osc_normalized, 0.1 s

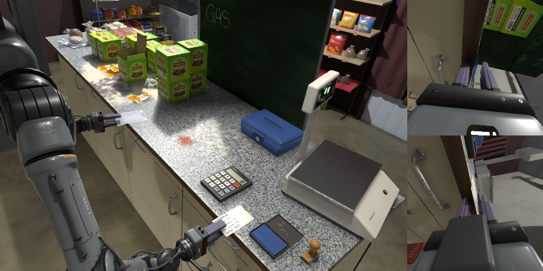R 445 -394 981, 100 0 0, 0 0 100, 28. L 449 400 981, 97 -24 0, 0 0 100, 28. Base. Camera -18 -839 1796, 52 63 -58, 80 -60 5

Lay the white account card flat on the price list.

[0.006, -0.002, 0.000, 0.000, 0.000, 0.000, 0.40, 0.000, 0.003, 0.000, 0.000, 0.000, 0.000, 0.40, 0.000, 0.000, 0.000]
